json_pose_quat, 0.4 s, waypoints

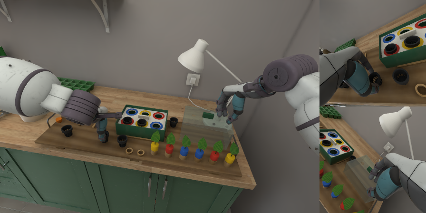R 673 -413 1144, -1 0 -100, 94 34 -1, 25, tips 21 35 153, 34 81 154, 9 81 154. L 624 75 1004, 3 1 -100, -94 -34 -4, 23, tips 21 -28 153, 22 -86 155, 9 -55 79. Base. Camera 172 -193 1488, 82 6 -56, 13 -99 8
{"right": {"position": [0.673, -0.413, 1.144], "rotation": [0.005, -0.575, -0.818, 0.001], "gripper": 0.025, "thumb": [0.021, 0.035, 0.153], "index": [0.034, 0.081, 0.154], "middle": [0.009, 0.081, 0.154]}, "left": {"position": [0.624, 0.075, 1.004], "rotation": [0.016, -0.819, 0.574, -0.010], "gripper": 0.023, "thumb": [0.021, -0.028, 0.153], "index": [0.022, -0.086, 0.155], "middle": [0.009, -0.055, 0.079]}, "base": [0.000, 0.000, 0.000]}

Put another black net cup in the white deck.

{"right": {"position": [0.672, -0.413, 1.144]}, "left": {"position": [0.648, 0.063, 1.072], "rotation": [0.017, -0.845, 0.534, -0.008], "gripper": 0.008, "thumb": [0.022, -0.035, 0.152], "index": [0.023, -0.079, 0.154]}}
